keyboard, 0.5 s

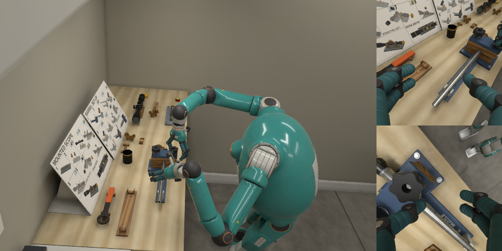R 19 1063 1544, 0 100 0, 77 0 -64, 49, tips 0 -28 144, 12 38 146, -12 39 146. L -46 987 1288, -52 57 63, 77 0 63, 72, tips 0 45 145, 12 -44 147, -12 -44 146. Base. Camera 1186, 4 50 86, 100 -7 0

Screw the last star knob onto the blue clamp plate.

R> d1 w27 z21 thumb 0 -7 1 B 0 -1 -0.1
